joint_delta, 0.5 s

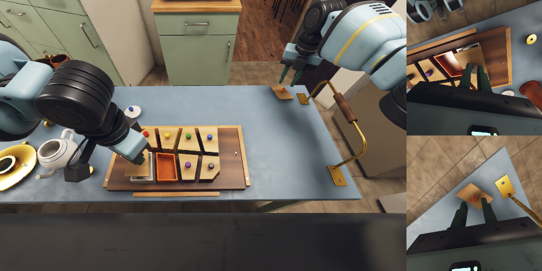R joints 118 26 -83 42 84 -89 39, 695 -318 801, 0 0 -100, -40 -92 0, 32. L joints 136 45 -104 135 93 -81 -121, 368 167 837, 1 1 -100, 49 87 1, 14. Torso joints 312. Base. Head 0 58. Camera 212 0 1198, 52 0 -85, 0 -100 0

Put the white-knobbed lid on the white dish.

R479504501507494519504500 L479493475496463519502486 T501 B500500500 E500500
